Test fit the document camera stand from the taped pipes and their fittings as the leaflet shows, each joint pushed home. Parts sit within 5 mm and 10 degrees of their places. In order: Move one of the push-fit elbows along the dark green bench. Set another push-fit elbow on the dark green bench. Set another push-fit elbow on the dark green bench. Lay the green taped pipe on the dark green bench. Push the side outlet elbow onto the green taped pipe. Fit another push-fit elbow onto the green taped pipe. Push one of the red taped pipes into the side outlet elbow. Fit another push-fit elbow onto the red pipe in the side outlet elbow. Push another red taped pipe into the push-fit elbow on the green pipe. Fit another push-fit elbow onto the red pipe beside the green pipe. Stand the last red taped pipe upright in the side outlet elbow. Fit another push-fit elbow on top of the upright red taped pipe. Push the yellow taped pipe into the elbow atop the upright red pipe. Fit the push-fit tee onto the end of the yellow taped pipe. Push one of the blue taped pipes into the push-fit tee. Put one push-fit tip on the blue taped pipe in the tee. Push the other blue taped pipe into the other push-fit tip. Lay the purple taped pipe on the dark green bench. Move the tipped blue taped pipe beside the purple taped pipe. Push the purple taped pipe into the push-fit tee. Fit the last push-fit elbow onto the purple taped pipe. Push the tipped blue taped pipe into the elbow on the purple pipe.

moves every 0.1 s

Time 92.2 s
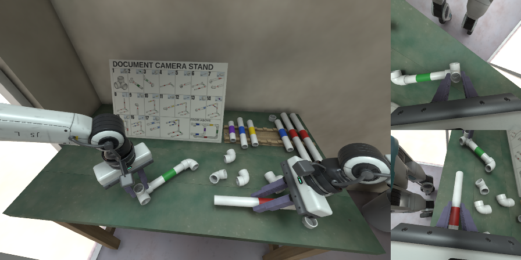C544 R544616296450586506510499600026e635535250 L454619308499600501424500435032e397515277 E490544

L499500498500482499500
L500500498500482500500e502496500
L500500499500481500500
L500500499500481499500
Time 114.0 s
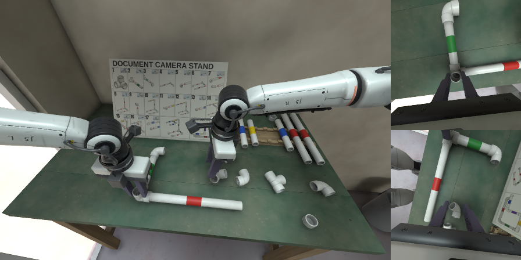C544 R512611322488599502496498600046e591526306 L454620305499600501600501490032e395515276 E490544

R518509526501495482500
R518508526502496482500
R519506527502496483500
R519504527502495483500
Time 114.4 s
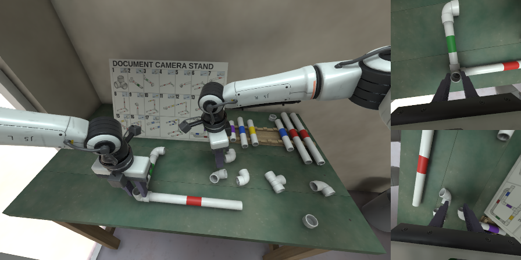C544 R521614336519598503487499599046e578525310 L454620305499600501600501490032e395515276 E490544

R516503523502496485500 L500499500500500498500
R512503517501497488500
R508501511501498492500 L500499500501500499500
hold
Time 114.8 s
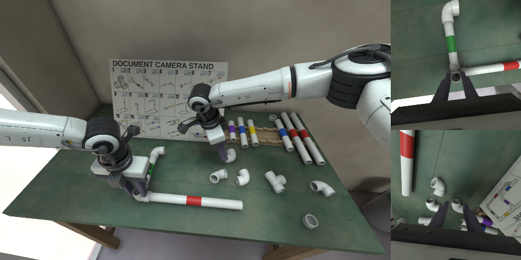C544 R526615342534594506483500599046e569525312 L454619305500600501600500490032e395515275 E490544

R501500501
hold
hold
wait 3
R503510500
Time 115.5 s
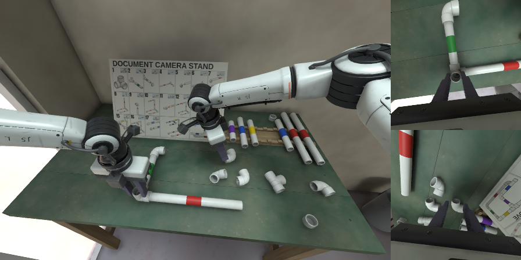C544 R526616342533594506483500599046e569525312 L454619305500600501600500490032e395515275 E490544

R507521501
R509526502 L501500500
R509525502500499500500
R507519501
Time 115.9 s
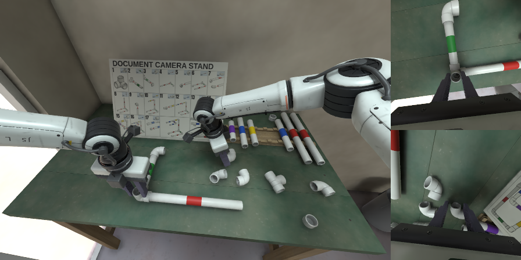C544 R530626343534594506482500598046e570531312 L454620305500600501600500490032e395515275 E490544

R504510501500500500500
R502504500
hold
hold
R500500500500500500460
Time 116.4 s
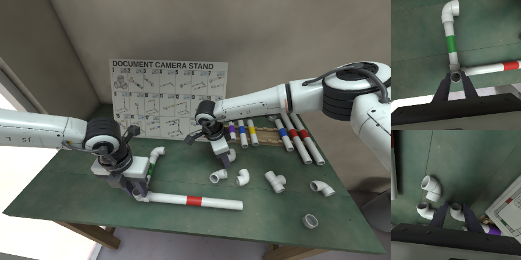C544 R531628343534594506482500598046e570532312 L454620305500600501600500490032e395515275 E490544

R500500500500500500460
R499500500500500500460
R499500500500500500466
R500499500
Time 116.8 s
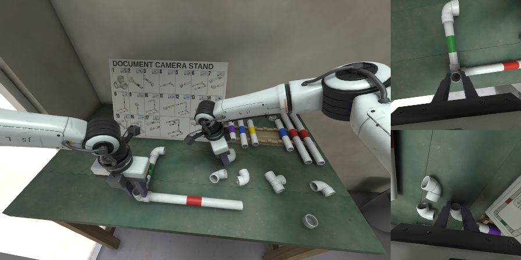C544 R530628343534594506483500598032e570532313 L454620305500600501600500490032e395515275 E490544

R500495500
R500489500
R500479500
R501471498500501500500e506481498
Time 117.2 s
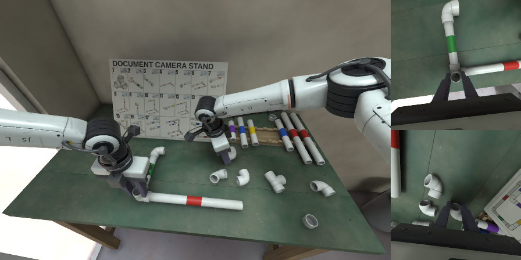C544 R530623343534594506483500598032e571529312 L454620305500600501600500490032e395515275 E490544

R503467490500504500500e508478497
R506469480500507500500
R509480469499508500500
R512493461499507500500
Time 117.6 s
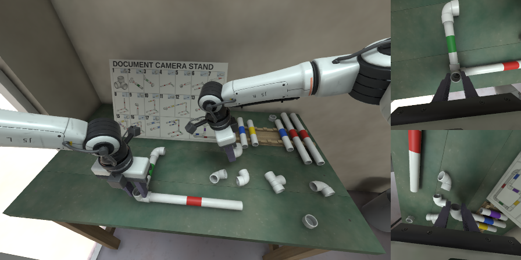C544 R533611335533594503491500600032e577522310 L454620305500600501600500490032e395516275 E490544

R514502456500505499500
R514506454500504499500
R514508453499503500500
R514510454499503500500e513502496
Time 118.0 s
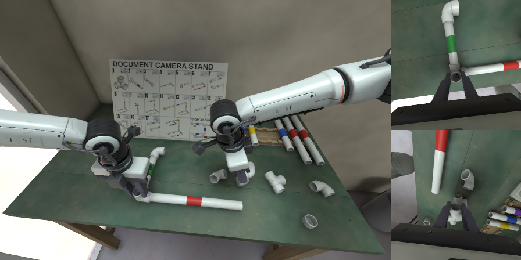C544 R539613315534594502497499600032e586522308 L454620305500600501600500490032e395516275 E490544

R513514458499505500500e510505497
R510520464499507500500e507511499
R504526474499507500500e498516503
R497527484500506500500
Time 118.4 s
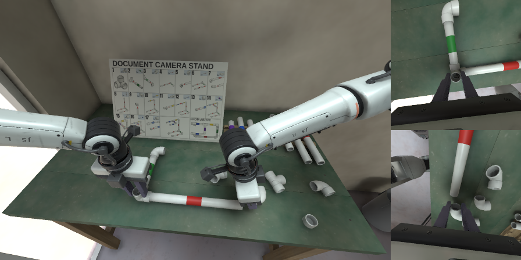C544 R543622299534594498506500600032e588526307 L454620305500600501600500490032e395516275 E490544

R492519492500504500500
R491510498
R493504501
hold
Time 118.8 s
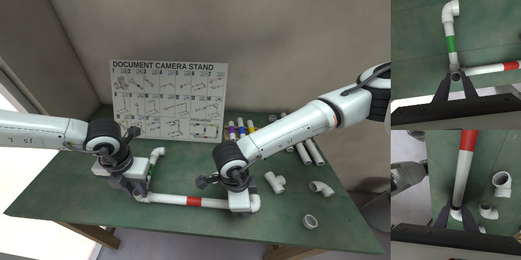C544 R540628297534594497510500600032e583530309 L454620305500600501600500490032e395516276 E490544

hold
hold
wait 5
R501499501
hold
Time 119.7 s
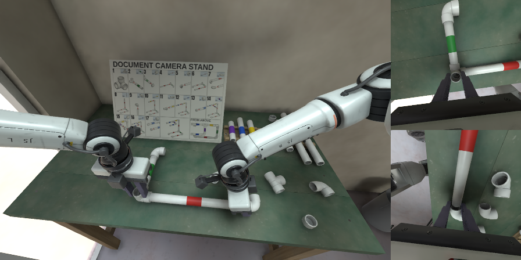C544 R540628297534594497510500600032e583530309 L454620305500600501600500490032e395516276 E490544

hold
hold
R497500500
R494501500
R492501501
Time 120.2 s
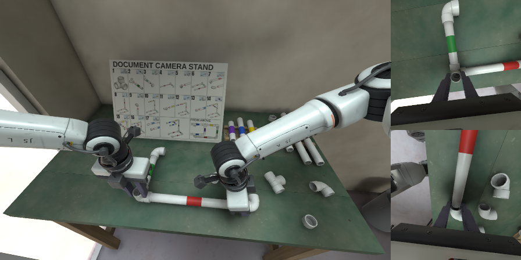C544 R539628297534594497510500600032e582531310 L454620305500600501600500490032e395516276 E490544

R491500501
R492499500
R492500500
R494500501
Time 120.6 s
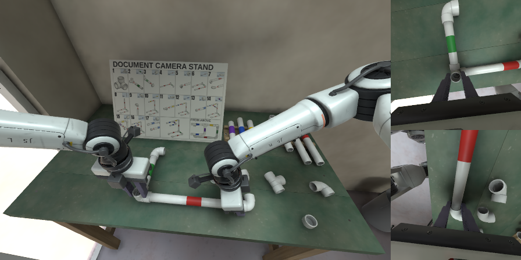C544 R535628298534594497510500600032e579531311 L453620305500600501600500490032e395516275 E490544

R494500501
hold
hold
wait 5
R497499500500500500514
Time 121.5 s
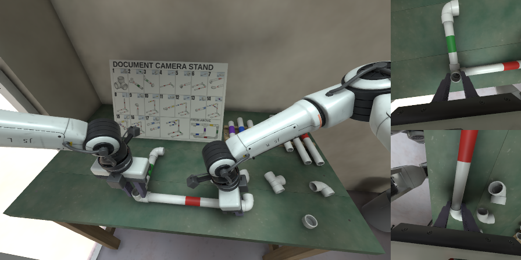C544 R535628298534594497510500600032e578531311 L453620305499600501600501490032e395516275 E490544

hold
hold
hold
hold
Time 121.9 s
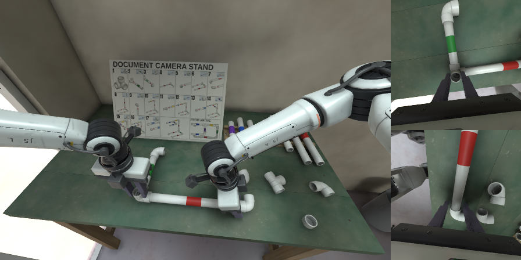C544 R534628298534594497510500600046e577531311 L454620305500600501600500490032e395516276 E490544

hold
R501501500
R502501500
hold
R501500500 L500500500
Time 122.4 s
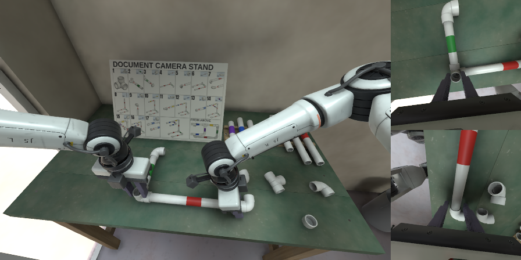C544 R534628298534594497510500600046e578531311 L454620305500600501600500490033e395516276 E490544

L500501500
L500502500
R500498500 L500502500500500500524
R498494500
